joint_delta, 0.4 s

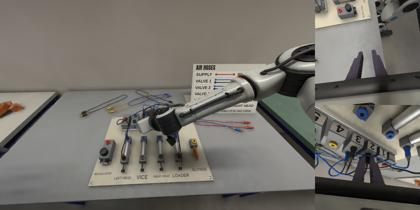R joints 101 14 -119 115 37 -54 95, 489 61 90, 60 37 -71, -53 85 0, 13. L joints 96 105 -80 108 114 -105 98, 273 464 199, -2 -34 -94, -100 0 2, 27. Torso joints 339. Base. Head -1 44. Camera 152 -1 512, 72 -1 -69, -1 -100 0

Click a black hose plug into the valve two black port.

R502496500498511497496514 B500500500
